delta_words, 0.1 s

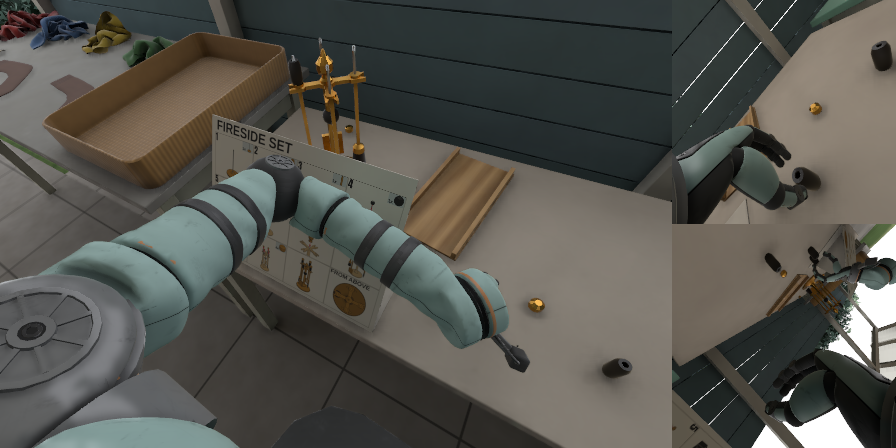R 572 369 11, 73 2 69, -69 5 73, 16, tips 13 25 105, 20 54 105, 6 53 105. L 183 537 218, 0 100 0, -60 0 -80, 35, tips 13 -15 105, 18 -63 105, 4 -63 105. Base. Head 32 44. Camera 598, -7 79 61, 100 9 0

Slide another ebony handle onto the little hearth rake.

R right 0 tipaway 0 close 1t500500500i500500500m500500500 L down 19 tipaway 0 close 7t500496499i500502500m500501500 B500500500 E499500
